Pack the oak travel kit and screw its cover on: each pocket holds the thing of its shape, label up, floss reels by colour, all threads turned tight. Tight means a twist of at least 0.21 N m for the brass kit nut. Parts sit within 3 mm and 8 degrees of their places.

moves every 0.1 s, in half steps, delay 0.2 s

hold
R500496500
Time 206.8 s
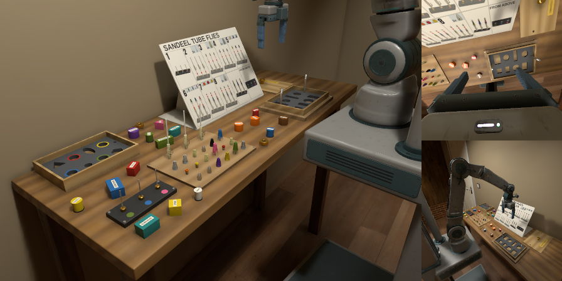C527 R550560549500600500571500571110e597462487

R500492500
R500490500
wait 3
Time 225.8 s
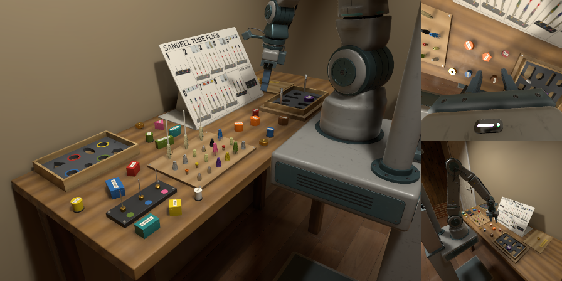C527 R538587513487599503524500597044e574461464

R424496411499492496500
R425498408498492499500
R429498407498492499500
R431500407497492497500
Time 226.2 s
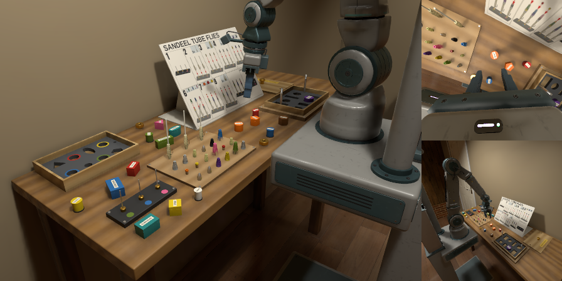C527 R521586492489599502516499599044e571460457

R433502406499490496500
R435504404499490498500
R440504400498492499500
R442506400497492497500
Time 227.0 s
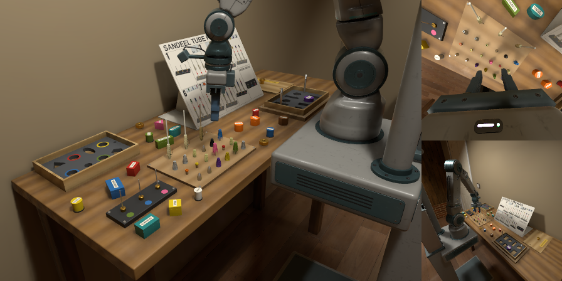C527 R498587455494600501504499600044e559462453

R453514395499492496500
R455516394497492497500
R457520394498492499500
R461524395499490498500
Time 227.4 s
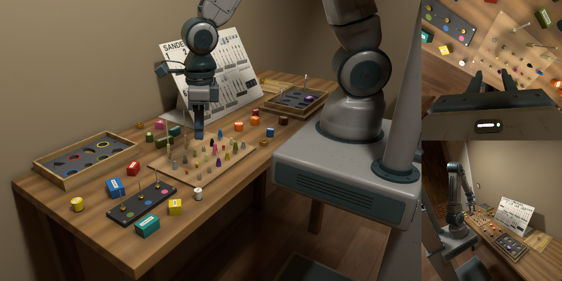C527 R488590434497600501499499600044e548465449

R465528393499490498500
R466534397499492496500
R471542408499494498500
R478550425499494498500
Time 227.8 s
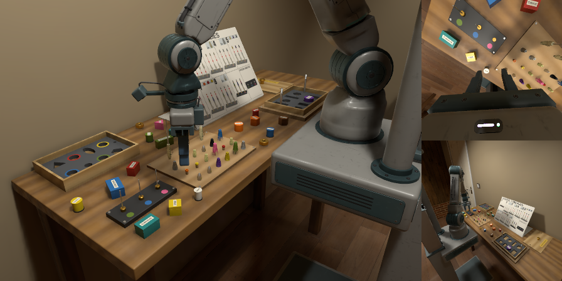C527 R480595412498600500493500600044e536472441

R487552452
R494550477
R498538492
R499524498
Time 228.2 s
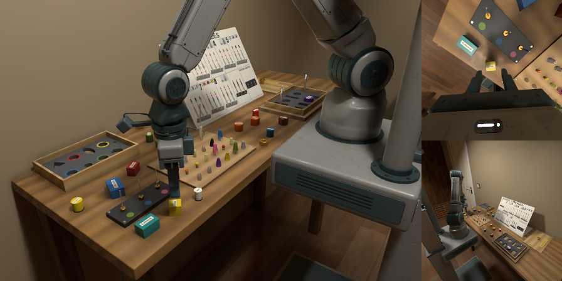C527 R476606398500600500490500599044e524482432

hold
hold
hold
R501510502500498500500
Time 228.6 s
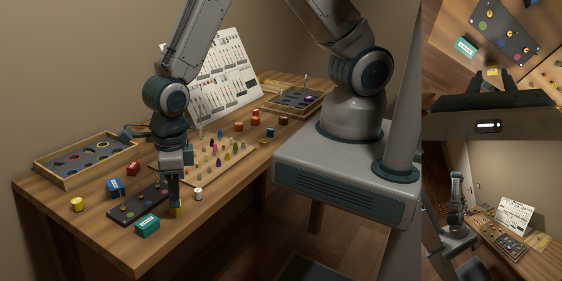C527 R476609398500600500490500599044e522483431

R499520502
R499524502
R498522501
R500518500
R498512501
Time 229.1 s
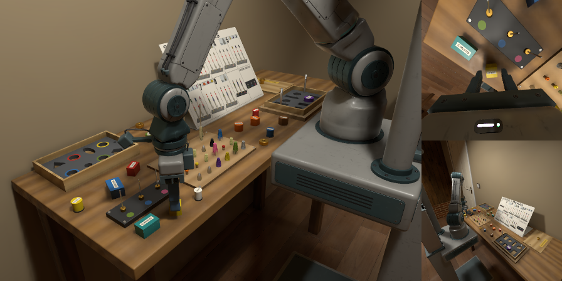C527 R476613398500600500489500599044e520486430

R498504501
hold
R501500502500500500460
R501500502500500500460
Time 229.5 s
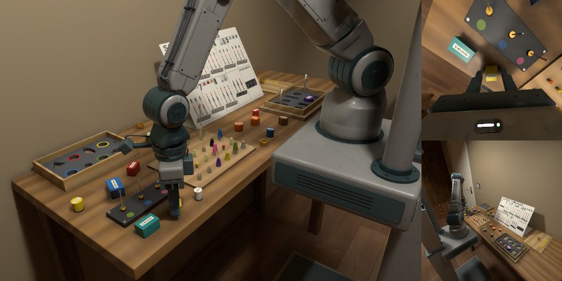C527 R476615398500600500489500599044e519487429

R500500500500500500460
R500500500500500500490
R500500500500500500490
R501500502500500500490
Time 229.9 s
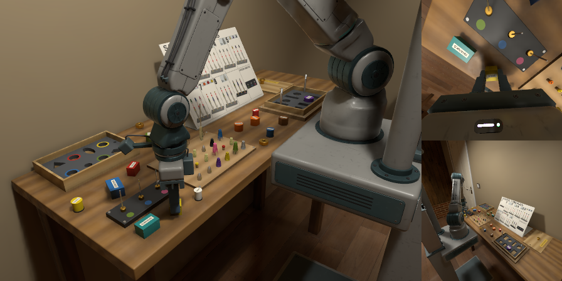C527 R476615398500600500489500599026e519487429

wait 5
R500482500
R502464501
R508444512500502500500
R515434531500504500500
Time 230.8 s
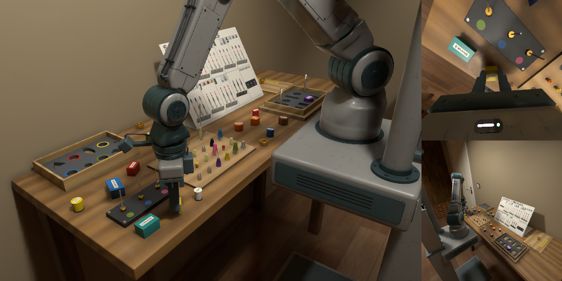C527 R475612399500600500489500599026e521485430

R525434555500508500500
R538442579500512500500
R546456593499514498500
R549464597499514498500
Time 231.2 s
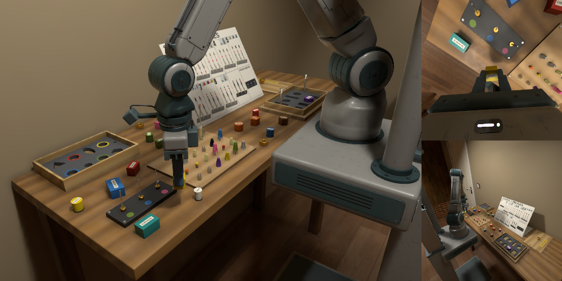C527 R479601407500600500493500600026e528478435

R551474598502514499500
R553478597502514499500
R555482597500514500500
R555484597500514500500
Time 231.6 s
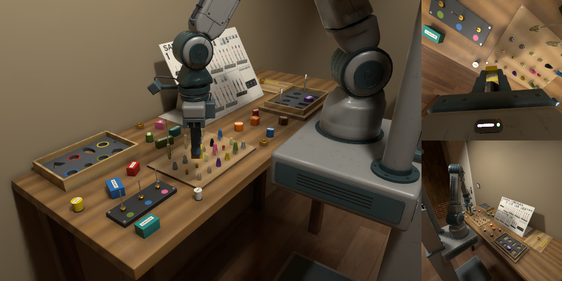C527 R490594429500600500504500600026e544467446

R558486598502516499500
R560488598501516498500
R559492596499514498500
R561494595500514500500
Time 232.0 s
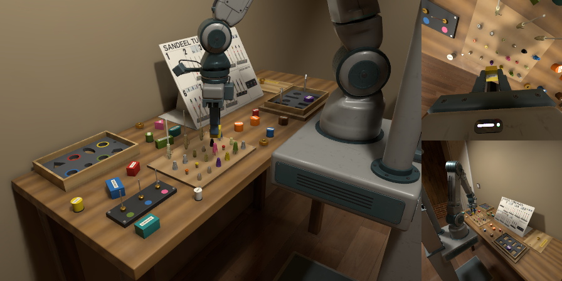C527 R502591448500600500514500599026e556463451

R563496595502516499500
R565496594502516499500
R566498592502514499500
R568500591502514499500
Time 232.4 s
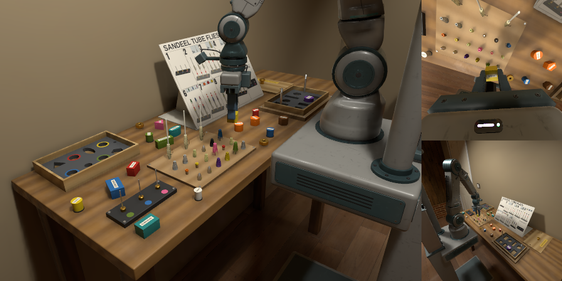C527 R513590465500600500524500597026e563461453

R570502591502516499500
R570502591499516498500
R570504589500514500500
R572504588502514499500
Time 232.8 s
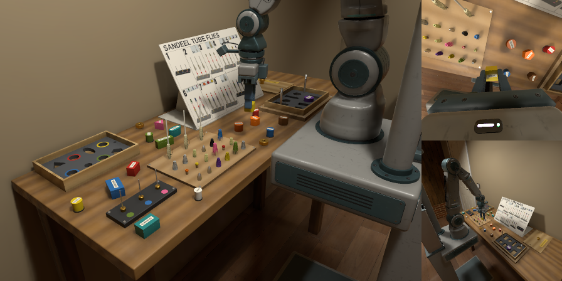C527 R526590484500600500534500594026e569460456

R574506588502514499500
R573508586501516498500
R575512585501516498500
R577514585501514498500
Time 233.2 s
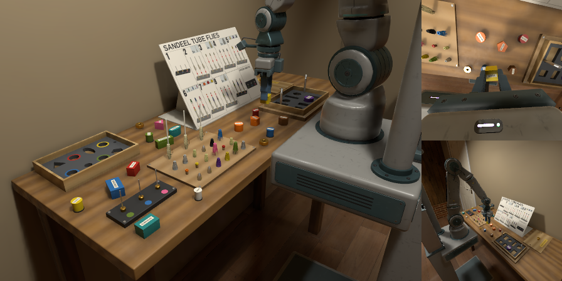C527 R541591502499600500543501590026e571460461

R578516582502514499500
R580518580500514500500
R579522578500516500500
R577528577502514499500
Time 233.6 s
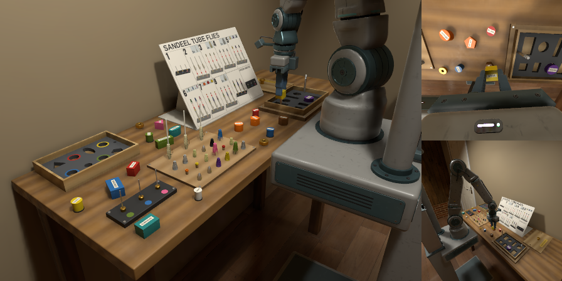C527 R556594519500600500552500585026e571462470

R570538566501512498500
R558546553501510498500
R536550532
R516550514
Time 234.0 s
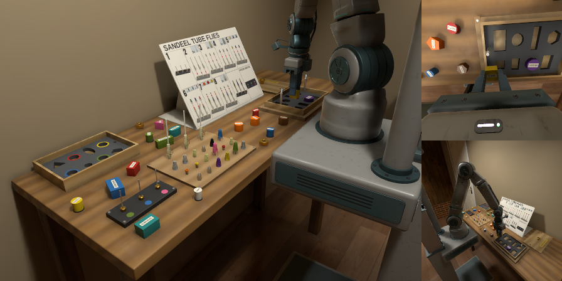C527 R571600533500600500560500580026e572467484

R503536503500502500500
R500522500
R500510500
hold
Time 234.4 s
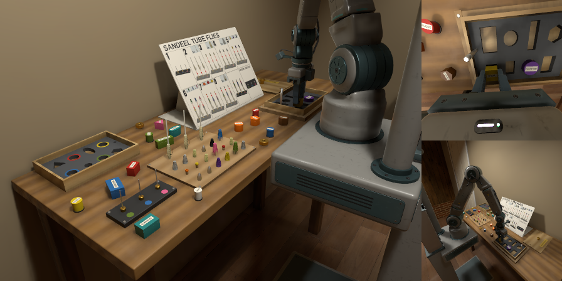C527 R574609536500600500562500578026e573473495

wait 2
R500502500
R500504500500498500500
R500506500
R500508500
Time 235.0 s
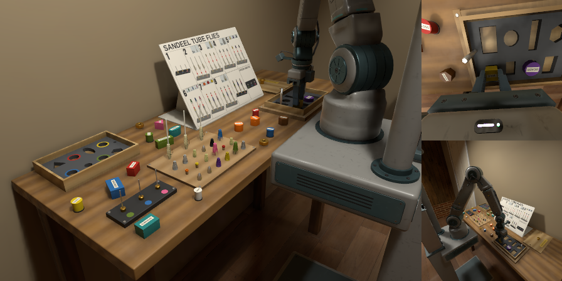C527 R574610536500600500562500579026e573474497

R502514499
R502516499
R500514500
R500508500
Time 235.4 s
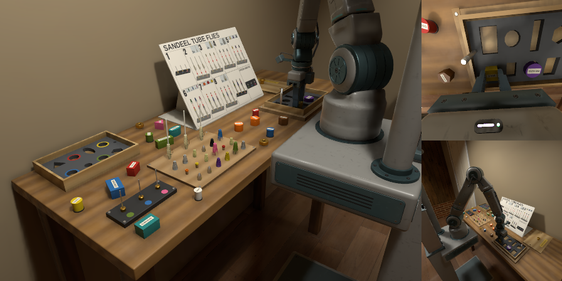C527 R574612536500600500561500579026e573474498

hold
hold
hold
R498500501500500500510
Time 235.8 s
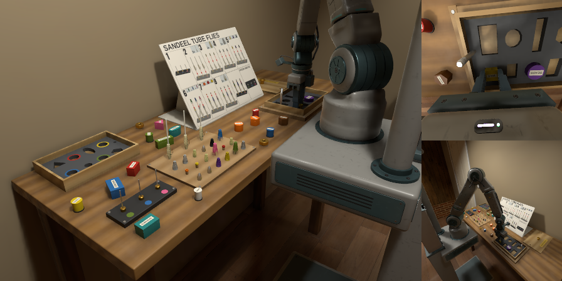C527 R574614536500600500561500579026e573476500

R498500501500500500508
hold
hold
hold
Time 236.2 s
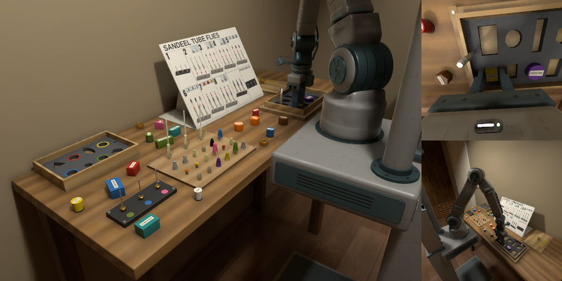C527 R574614536500600500561500579034e573476500

hold
R500484500
R499464498
R493442489
R481432476500502500515
R461432457500504500500
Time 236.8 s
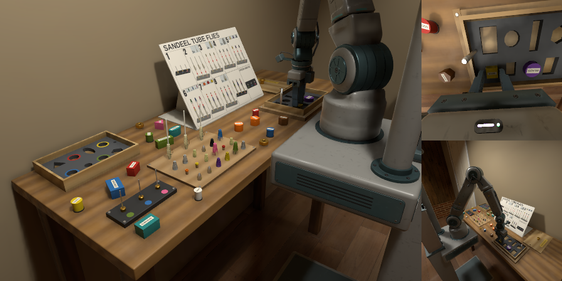C527 R574609536500600500561500579034e573474497

R445440436500506500500
R434452425500506500500
R429462420500506500500
R424470419500506500500
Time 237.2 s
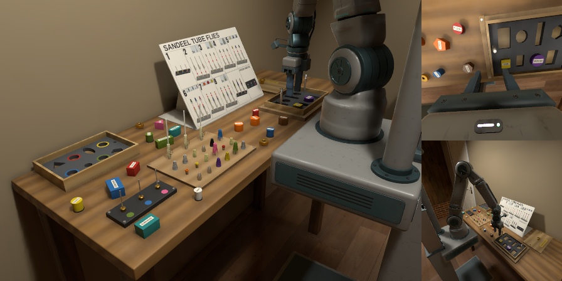C527 R566596526500600500564500577049e572465480

R424476419498508501500
R422480420499508502500
R422484420499508502500
R420486418498506501500
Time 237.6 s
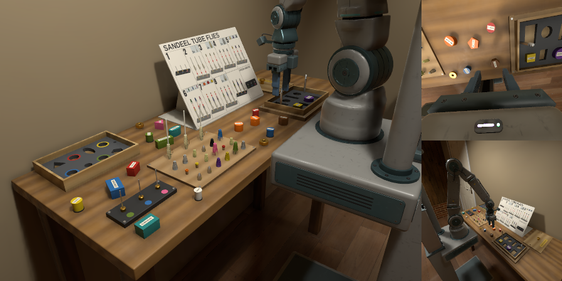C527 R549590508500600500568499573049e573460462

R418488421498506501500
R417490423498508501500
R415492424499508502500
R413494422499508502500
